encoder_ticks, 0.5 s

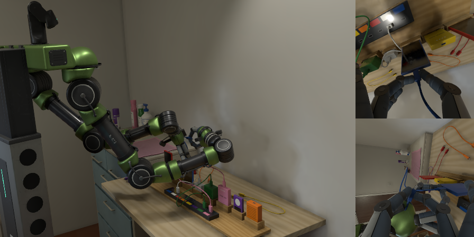R joints 35 23 83 119 -107 106, 559 -291 266, 25 92 -31, 8 -34 -94, 46, tips 0 -14 149, 12 96 132, -12 3 144. L joints -57 42 68 -54 -102 -80, 542 -265 179, 38 -11 -92, 59 79 15, 54, tips 0 16 145, 12 -104 128, -12 -5 139. Torso joints 559. Base. Camera -608 -1476 748, 66 72 -23, 73 -68 -5
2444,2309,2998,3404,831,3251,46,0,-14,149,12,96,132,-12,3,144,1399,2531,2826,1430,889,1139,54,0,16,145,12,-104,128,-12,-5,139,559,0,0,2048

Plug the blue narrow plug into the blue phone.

2444,2310,2995,3403,831,3251,31,0,-3,145,12,97,132,-12,-13,134,1399,2531,2805,1431,894,1152,39,0,11,146,12,-103,128,-12,15,127,558,0,0,2048
